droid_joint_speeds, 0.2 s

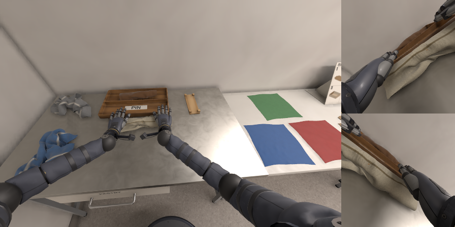R joints 28 4 -48 76 -34 -52 65, 650 -6 864, 50 -1 -87, 87 -1 50, 29, tips 55 104 74, 27 143 97, 4 153 102, -17 145 98, -40 123 85. L joints 41 42 -71 88 -18 -42 89, 650 220 862, 49 0 -87, -87 1 -49, 30, tips 56 -104 74, 27 -144 97, 4 -153 102, -17 -142 101, -40 -122 86. Torso joints 768. Base. Head -6 46. Camera 131 -8 1481, 69 -7 -72, -10 -100 0

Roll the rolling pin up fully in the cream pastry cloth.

[0.27, -0.16, 0.08, -0.56, 0.02, 0.28, 0.07, 0.70, 0.000, 0.000, 0.000, 0.000, 0.000, 0.000, 0.000, 0.000, 0.000, 0.000, 0.000, 0.000, 0.000, 0.000, 0.000, 0.16, -0.25, 0.04, -0.50, 0.11, 0.26, -0.11, 0.70, 0.000, 0.000, 0.000, 0.000, 0.000, 0.000, 0.000, 0.000, 0.000, 0.000, 0.000, 0.000, 0.000, 0.000, 0.000, 0.000, 0.000, 0.000, 0.00, 0.00, 0.00]
